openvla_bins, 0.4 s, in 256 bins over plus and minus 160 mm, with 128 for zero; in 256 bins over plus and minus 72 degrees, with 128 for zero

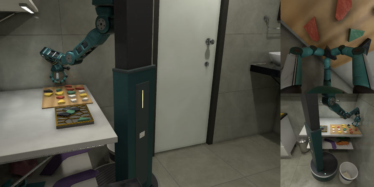R -605 -75 1693, -1 96 29, -72 20 -67, 21, tips 0 -18 136, 17 10 136, -17 10 137. Base. Camera 470, 1 -96 -29

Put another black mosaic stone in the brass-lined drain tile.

128 119 125 128 103 120 11 128 128 128 128 128 128 128 128 128 128 128 128
